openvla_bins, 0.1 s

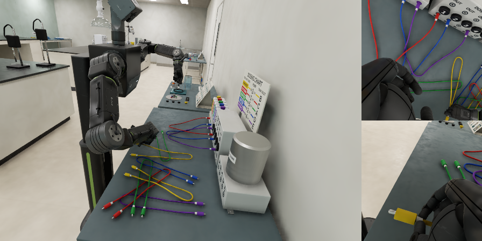R -229 139 1062, -53 74 41, 23 -34 91, 0, tips 15 31 89, 16 46 91, 5 38 53, -9 36 47, -18 35 43. L -29 -266 1220, -35 63 -69, -36 -77 -52, 11, tips 15 -23 90, 14 -56 92, 5 -36 62, -8 -34 56, -18 -32 50. Base. Camera 628, 9 -91 -41

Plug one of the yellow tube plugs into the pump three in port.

133 127 128 124 143 136 0 128 128 128 128 128 128 128 128 128 128 128 128 128 128 128 128 128 128 128 128 128 36 128 128 128 128 128 128 128 128 128 128 128 128 128 128 128 128 128 128
